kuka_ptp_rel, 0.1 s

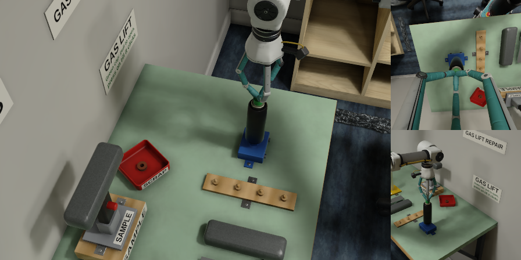R joints 126 24 -118 75 -60 84 125, 601 -67 226, 1 0 -100, -15 99 0, 1, tips 0 -9 198, 5 3 197, -5 3 197. Torso joints 294. Camera -22 435 1160, 53 -27 -80, -50 -87 -3

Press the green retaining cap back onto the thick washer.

PTP_REL {A1 1.13, A2 -0.19, A3 0.11, A4 -0.64, A5 0.82, A6 1.16, A7 -0.41}
GRIP(4.4)
SET_thumb({thumb_x 0.0, thumb_y -8.6, thumb_z 1.3})
SET_index({index_x 7.5, index_y 4.3, index_z 1.5})
SET_middle({middle_x -8.0, middle_y 4.6, middle_z 1.4})
